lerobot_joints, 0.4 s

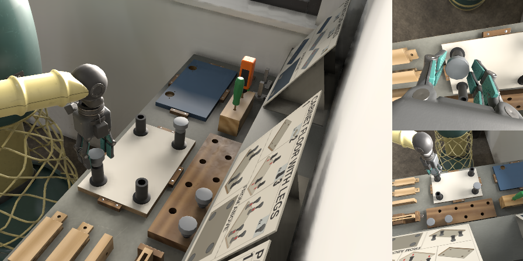R joints 110 36 76 118 104 81 89, 612 -38 121, 0 0 -100, 17 99 0, 57. Torso joints 548. Camera 1275 -552 894, -43 64 -63, 79 61 9
{"j1.pos": 110.2, "j2.pos": 36.0, "j3.pos": 76.0, "j4.pos": 118.3, "j5.pos": 103.5, "j6.pos": 80.7, "j7.pos": 88.9, "grip.pos": 51, "t1.pos": 548.0}

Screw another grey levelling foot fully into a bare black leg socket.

{"j1.pos": 107.9, "j2.pos": 36.6, "j3.pos": 78.8, "j4.pos": 118.5, "j5.pos": 102.0, "j6.pos": 82.6, "j7.pos": 42.0, "grip.pos": 51, "t1.pos": 547.8}
